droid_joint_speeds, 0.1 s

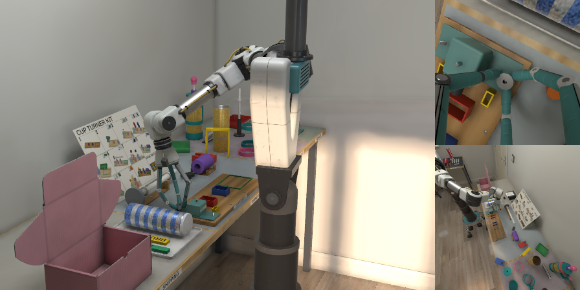R joints 76 60 -109 107 86 -72 57, 418 -334 40, -26 3 -97, 95 -17 -26, 21, tips 0 -19 200, 12 7 199, -17 7 199. Torso joints 480. Base. Camera -334 1516 869, 30 -91 -30, -95 -32 0

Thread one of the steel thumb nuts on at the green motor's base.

[-0.07, 0.02, 0.09, -0.02, -0.01, -0.02, 1.97, 0.97, 0.000, 0.000, 0.000, 0.000, 0.000, 0.000, 0.000, 0.000, 0.000, 0.002, 0.000, 0.000, 0.00]
